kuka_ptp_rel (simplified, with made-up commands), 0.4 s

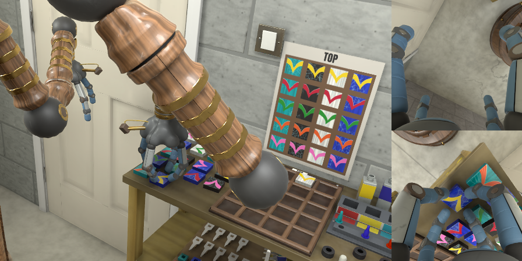R joints 51 44 -106 120 42 -101 63, 469 -74 835, 0 -1 -100, 99 13 0, 48, tips 0 -33 179, 34 0 179, 0 34 179, -34 0 179. L joints -40 24 79 113 -26 -116 41, 519 435 854, 0 0 -100, 0 -100 0, 195, tips 0 110 179, 110 0 179, 0 -110 179, -110 0 179. Torso joints 422. Base. Camera -280 -710 1461, 73 52 -44, 61 -78 10

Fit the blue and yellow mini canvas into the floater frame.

R: PTP_REL {A1 0.41, A2 -0.21, A3 -0.74, A4 -0.78, A5 -0.55, A6 0.91, A7 -0.48}
R: GRIP(33.9)
R: SET_thumb({thumb_x 0.0, thumb_y 7.0, thumb_z 0.0})
R: SET_index({index_x -9.7, index_y 0.6, index_z 0.5})
R: SET_middle({middle_x 0.0, middle_y -9.5, middle_z 0.5})
R: SET_ring({ring_x 8.5, ring_y -0.2, ring_z 0.3})
